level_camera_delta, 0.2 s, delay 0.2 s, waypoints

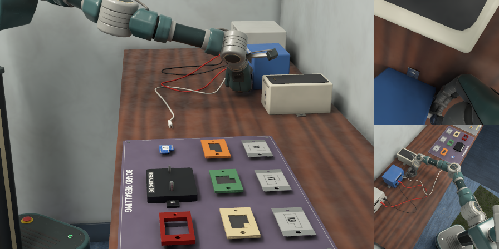R 184 493 1726, 24 13 96, -1 99 -13, 1, tips 10 40 123, 21 56 124, 7 56 125, -10 43 56, -22 42 51. Base. Camera 536, 0 35 94, 100 0 0

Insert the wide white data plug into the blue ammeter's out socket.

R507497503501502497499t508532482i499485493m498484490r500500500l500500500 B500499500
